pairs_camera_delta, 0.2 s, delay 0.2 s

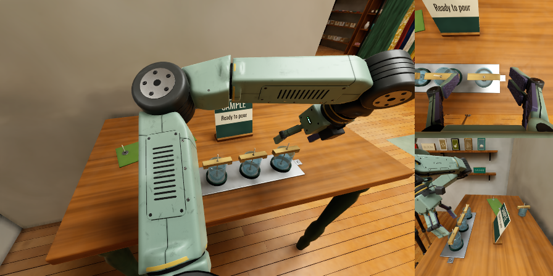R 255 -2 498, -12 36 92, 97 -15 18, 98. Base. Camera 1289, 0 -78 -63

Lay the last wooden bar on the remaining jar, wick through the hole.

position x=+8 y=-23 z=-61 rotation rx=+0.0 ry=-0.1 rz=+0.0 | base forward=+0 left=+0 turn_left=+0.0
